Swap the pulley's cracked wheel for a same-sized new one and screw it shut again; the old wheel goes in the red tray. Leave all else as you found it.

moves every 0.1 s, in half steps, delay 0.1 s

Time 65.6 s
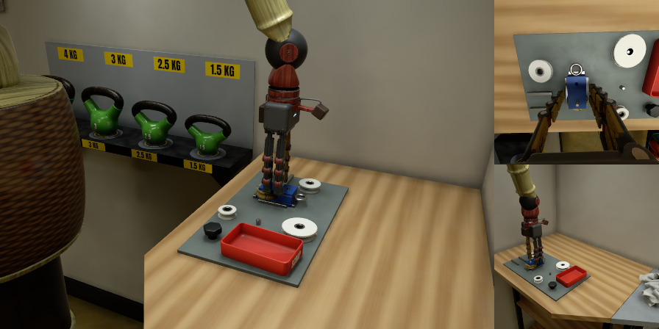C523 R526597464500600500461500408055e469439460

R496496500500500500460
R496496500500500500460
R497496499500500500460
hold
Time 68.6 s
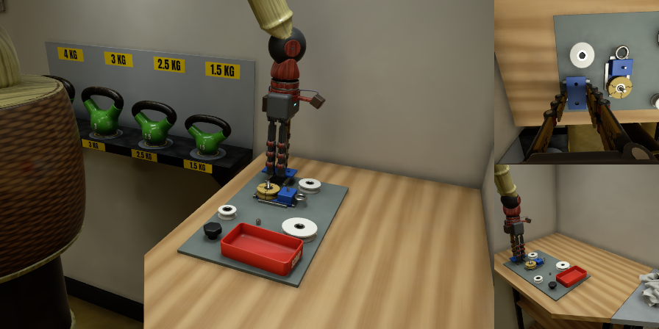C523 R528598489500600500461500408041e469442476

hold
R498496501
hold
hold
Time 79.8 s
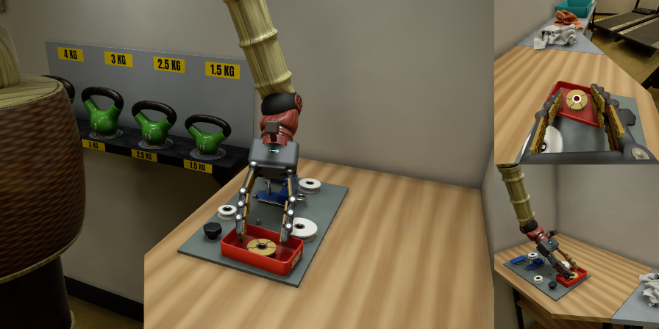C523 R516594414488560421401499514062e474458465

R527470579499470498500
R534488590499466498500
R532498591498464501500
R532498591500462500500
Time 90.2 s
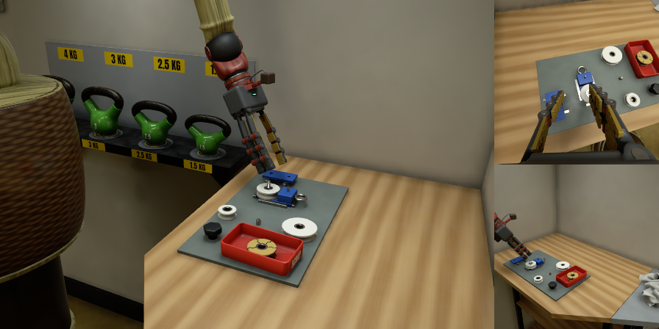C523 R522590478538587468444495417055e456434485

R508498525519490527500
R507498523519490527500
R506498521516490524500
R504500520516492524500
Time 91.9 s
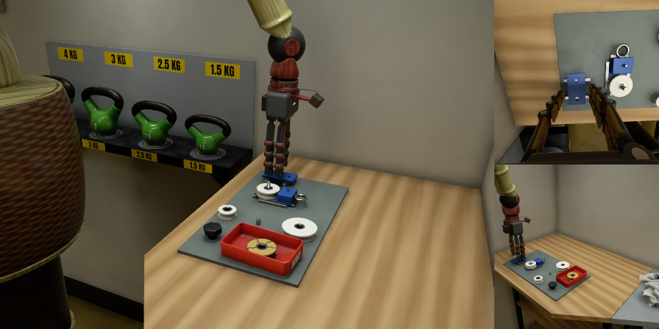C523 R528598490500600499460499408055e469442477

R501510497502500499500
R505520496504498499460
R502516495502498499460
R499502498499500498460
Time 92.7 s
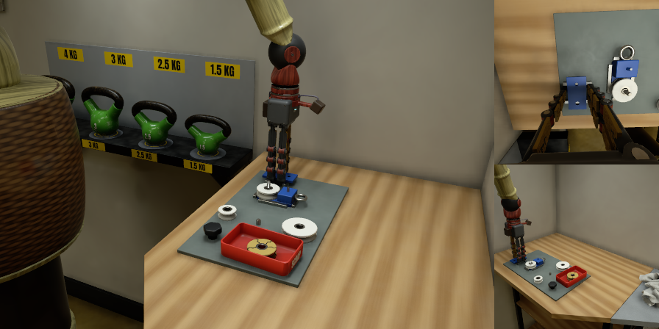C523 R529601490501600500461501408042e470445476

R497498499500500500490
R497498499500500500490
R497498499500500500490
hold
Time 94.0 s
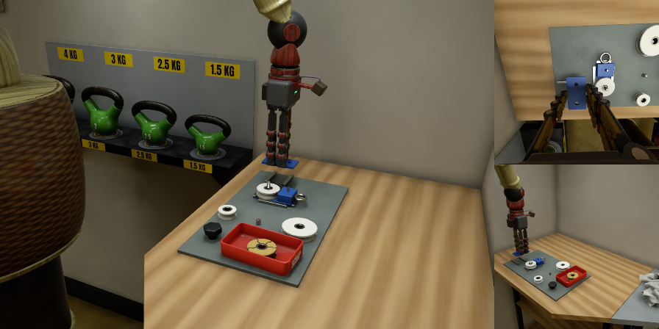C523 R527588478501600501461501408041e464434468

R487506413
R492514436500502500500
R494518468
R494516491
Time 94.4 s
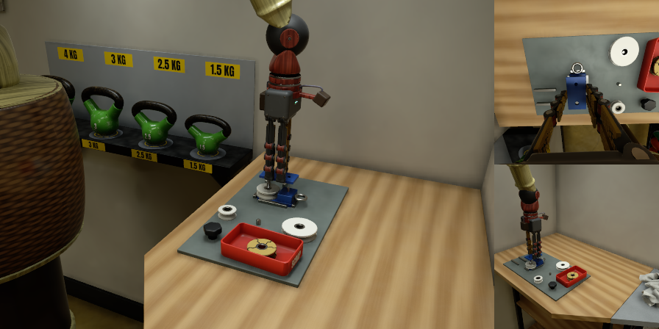C523 R526591463500600501460501408041e466435459

R496510501
R498506501
hold
R497498499
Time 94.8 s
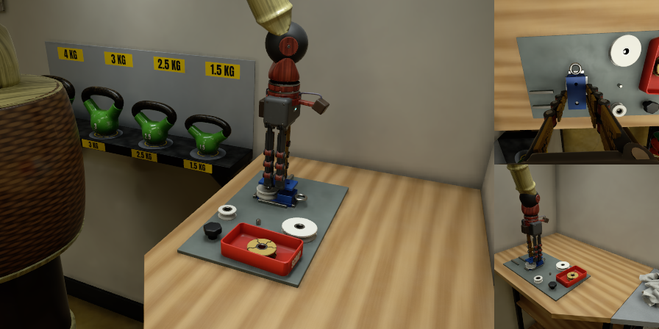C523 R526594464500600501460501408041e467436460

hold
hold
hold
R497502499500498500500
R497510499
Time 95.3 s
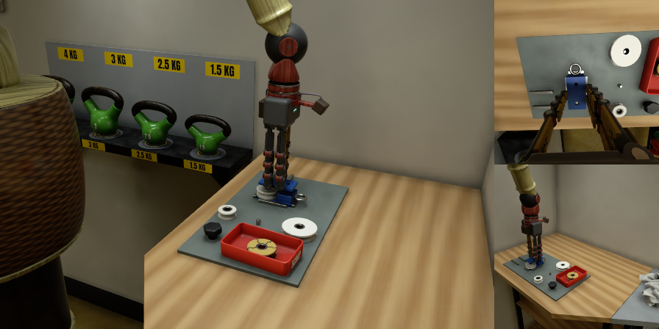C523 R526594464500600501461501408041e467437460

R497514499
R497514499500500500514
hold
hold
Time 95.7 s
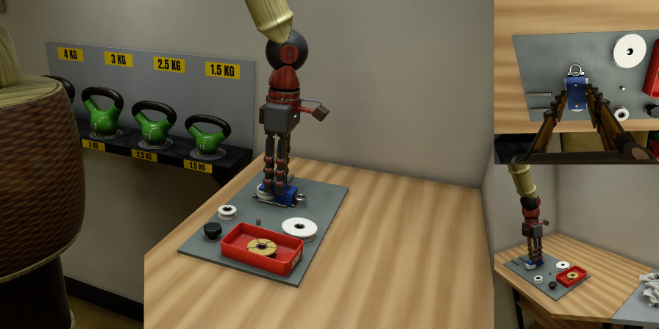C523 R526597464500600501461501408041e468439460

R496500500
hold
hold
hold
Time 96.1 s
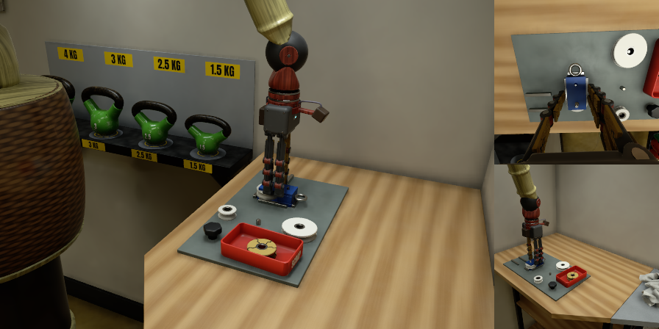C523 R526597464500600501461501408055e469439460

hold
hold
hold
R493470494499500498493
R484448483
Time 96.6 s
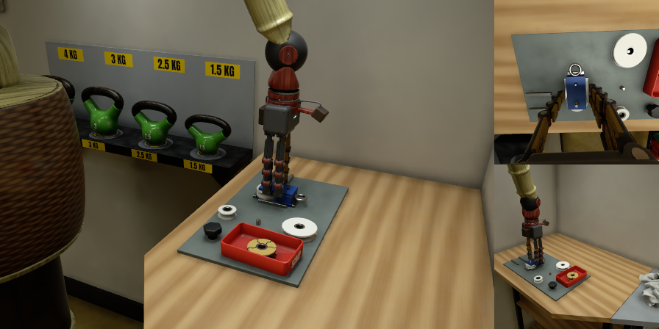C523 R525596463500600501461501408055e467437459

R461456455500504500500
R435484429501506502500
R428496417500508500500
R430498416500508500500
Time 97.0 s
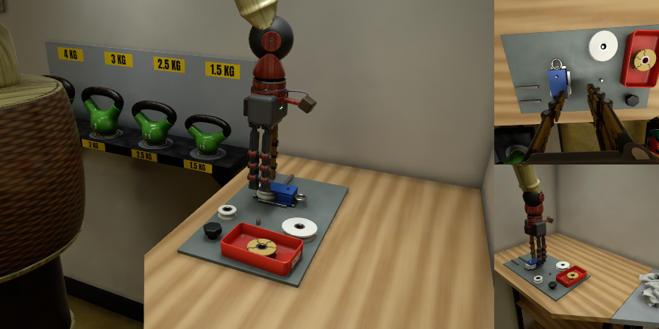C523 R514590450501600501457501410048e461429451

R428498417498508501500
R427498419498508501500
R429496421498508501500
R434502425498506501500
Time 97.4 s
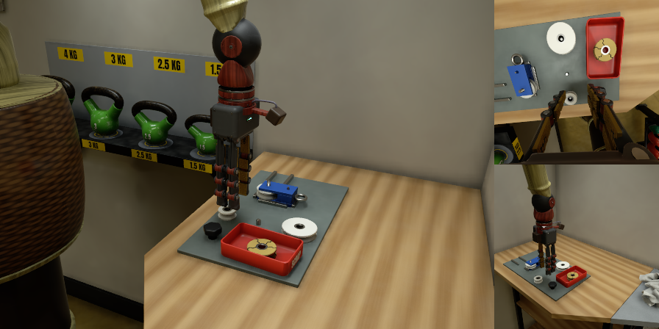C523 R499590432501600501452501412048e456425439

R453520448498504501500
R474534474
R490526491
hold
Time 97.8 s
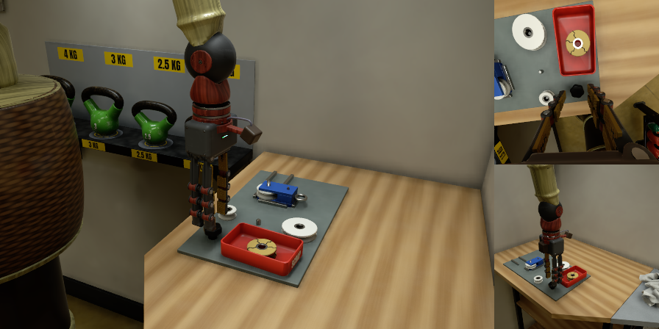C523 R493596424501600500450501413048e457429433

hold
hold
R497496499500502500500
hold
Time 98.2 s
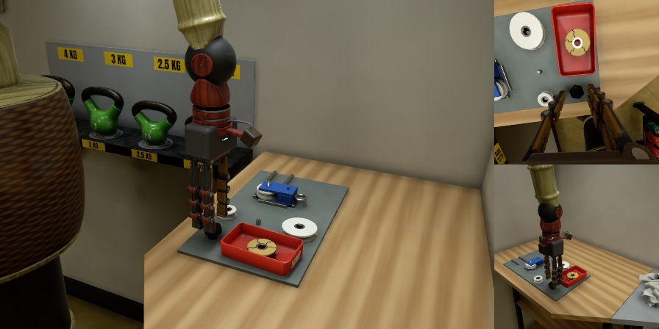C523 R493596424501600500450500414048e457428433

hold
hold
R496508500500498500500
R496518500
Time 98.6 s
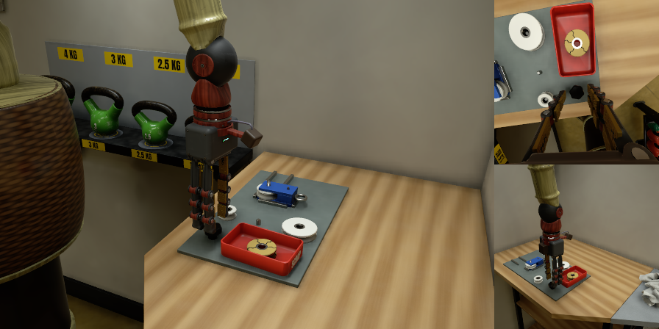C523 R493597424500600500450500413048e457429433

R496522501
R498518501
R497510499
R497500499
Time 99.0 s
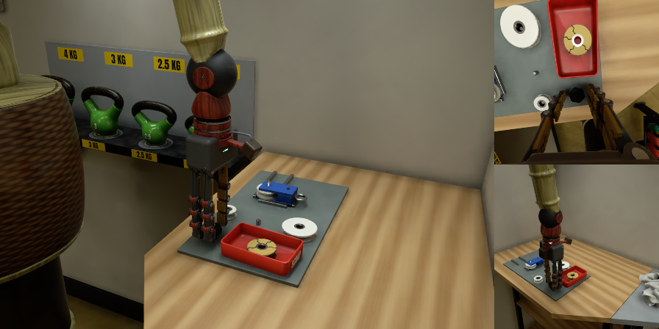C523 R493601424500600500450500413048e460433432

hold
R496496500500500500460
R497496499500500500460
R498496501500500500460
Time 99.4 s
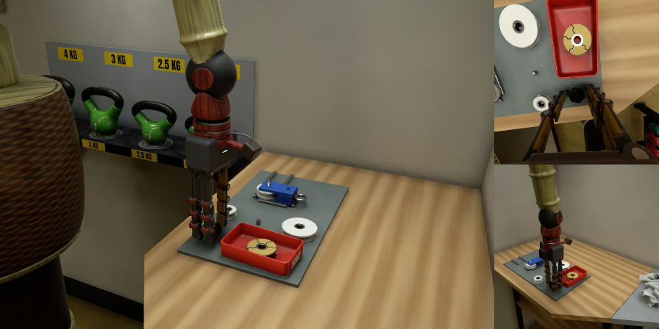C523 R493601424500600500450500413048e460433432

hold
R497498499500500500460
R497498499500500500460
hold
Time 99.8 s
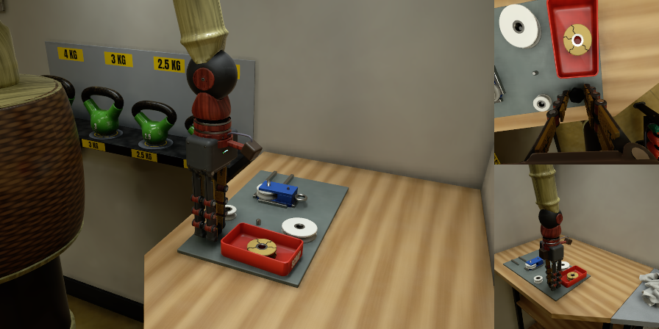C523 R493601424500600500450500413032e460433432

hold
hold
hold
hold
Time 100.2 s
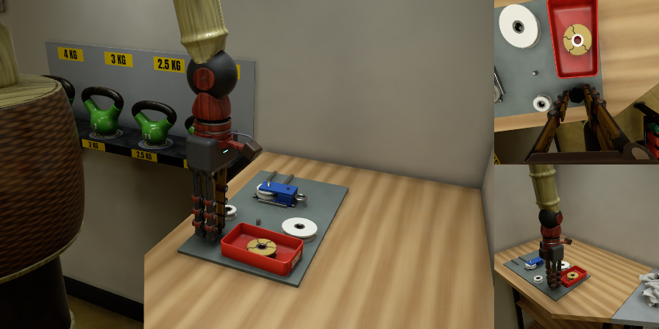C523 R493601424500600500450500413031e460433432

hold
R497466499
R499438503499498498500
R512426519499494498500
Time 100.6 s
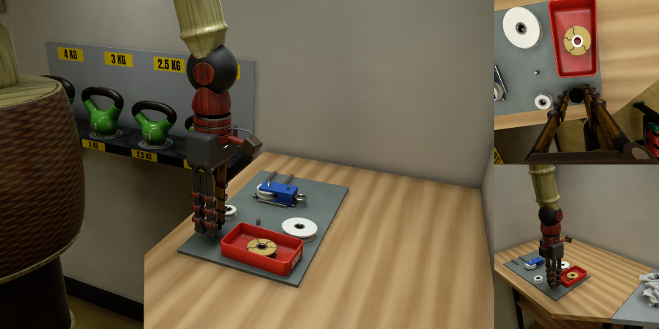C523 R493595424501600500451500413031e456428434

R523438542500488500500
R544462566501482502500
R558488585501478502500
R562498591502476499500
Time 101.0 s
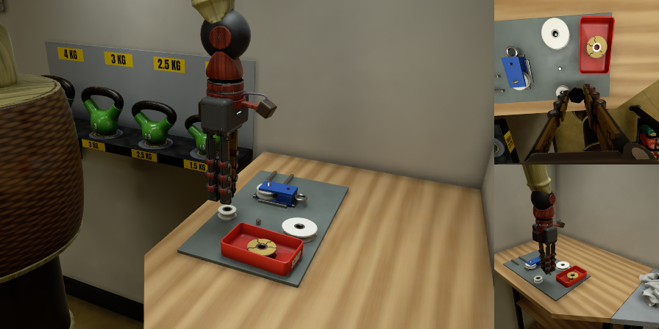C523 R502587438500600499462499408031e455424444

R558498591502476499500
R557494589502476499500
R555496588502476499500
R548502576503480497500
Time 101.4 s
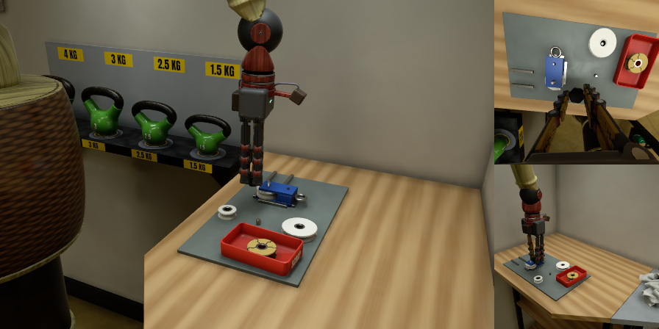C523 R515587458499600499479499402031e460428457

R538506558503484497500
R521506530502490499500
R504506509
hold
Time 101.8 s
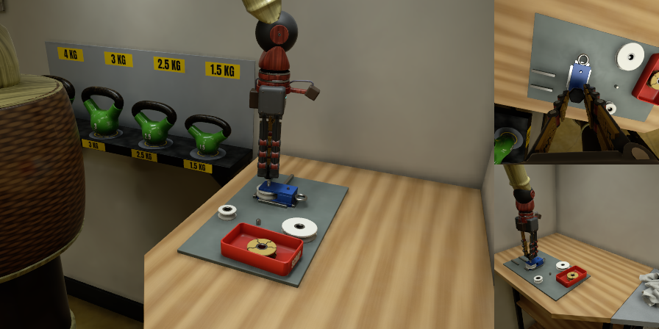C523 R520589466500600500487500401031e463432462

R495498498
hold
hold
hold
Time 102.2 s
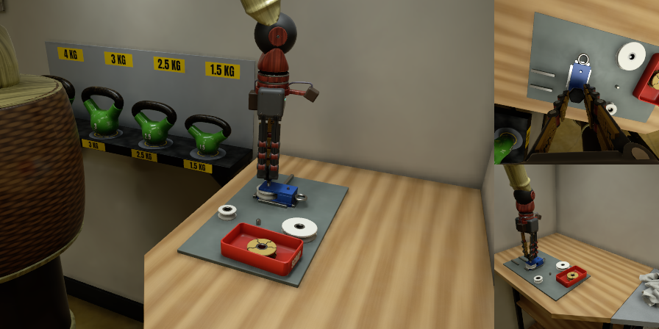C523 R520590466500600500487500401031e463432461

hold
hold
R499498498
R500500500
R500504500
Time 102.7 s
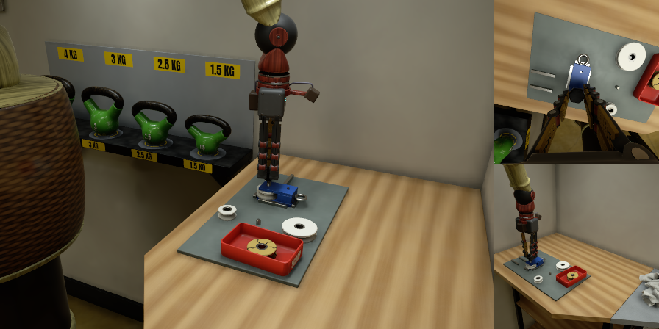C523 R520590466500600500487500401031e463432461

R498506501
R497506499
R497506499
hold
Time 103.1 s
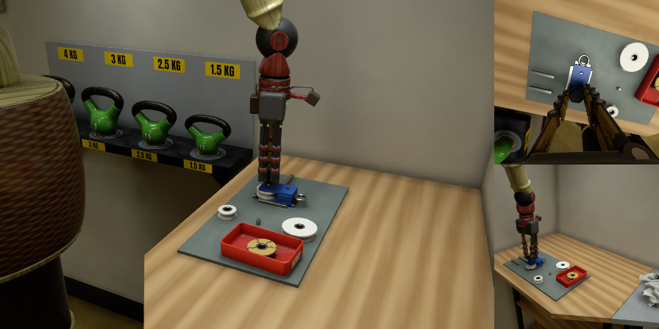C523 R521592466500600500487500401031e464434462

hold
R497500499499544498500
R497500499499588498500
R497500499499604498500
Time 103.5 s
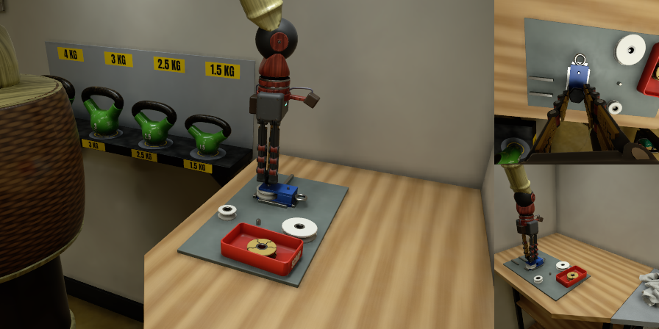C523 R521592466500600500457500410031e464434462

R497500499500604500500
R497500499500604500500
R496500501499606498500
R498500501499606498500
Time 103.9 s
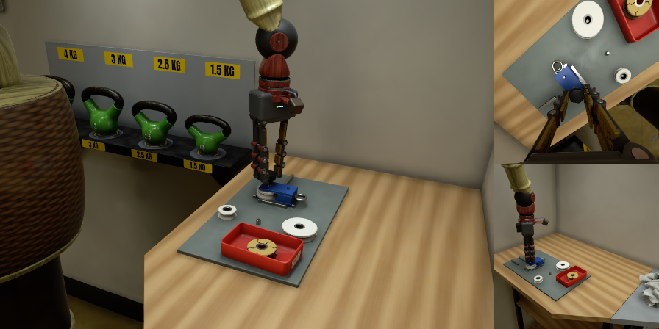C523 R520592466500600500406500466031e464434462

R498500501500604500500
R498500501500604500500
R498500501499606498500
R498500501499606498500
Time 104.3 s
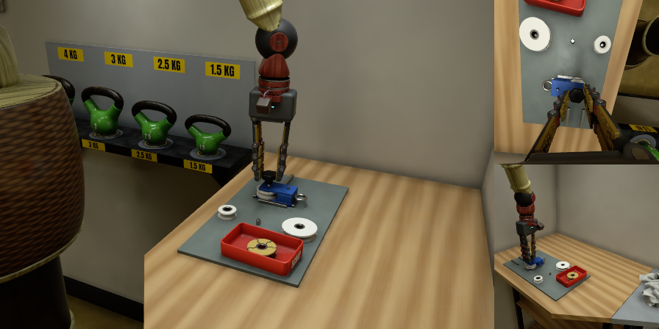C523 R520592466500600500409500542031e464434462

R498500501500606500500
R500500500500606500500
R500500500500606500500
R500500500500604500500
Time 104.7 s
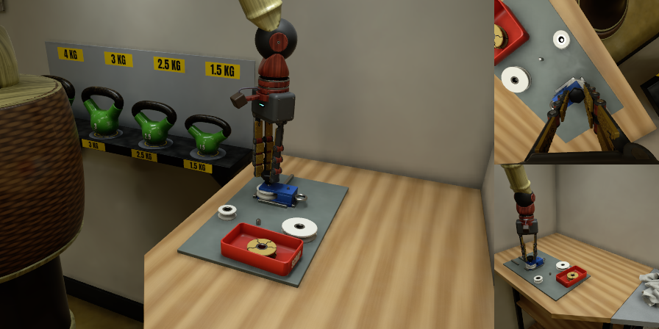C523 R520592466500600500466500594031e464434462

R500500500500604500500
R500500500498606501500
R499500498497606499500
R499500498499606498500
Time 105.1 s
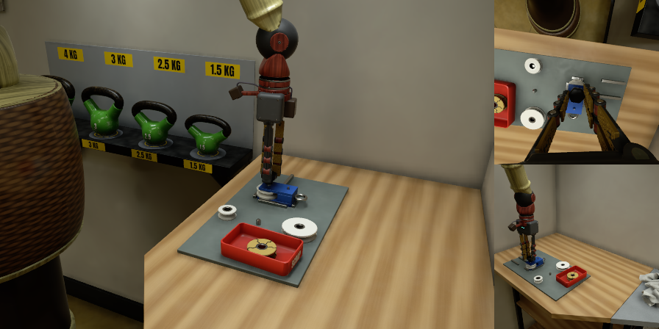C523 R520592466499600500542500591031e464435462

R499500498499606498500
R499500498498604501500
R499500498498604501500
R499500498498606501500
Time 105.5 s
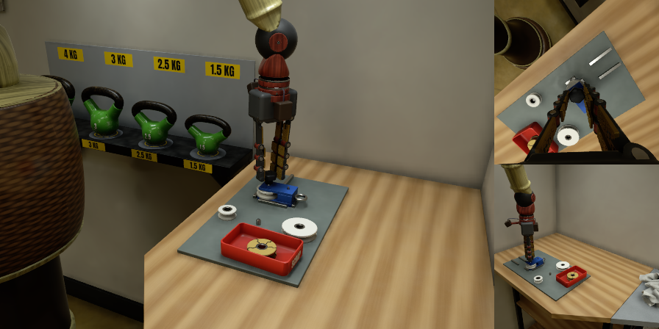C523 R520592466500600501594500535031e464434461

R499500498498606501500
R499500496498606501500
R497500497498604501500
R497500499498604501500
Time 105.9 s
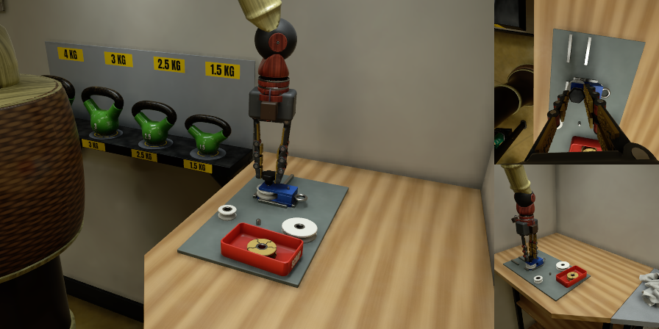C523 R520592466501600500591500459031e463434461

R497500499500606500511
R497500499501606502500
R497500497501598502500
R497500499500562500500
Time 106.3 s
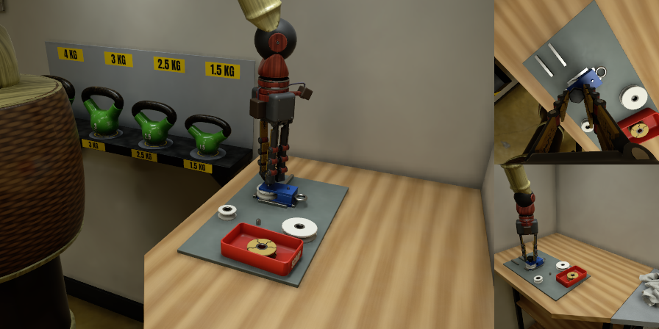C523 R520593466500600500537500407035e463435461

R497496499500522500500
hold
R496496500
hold
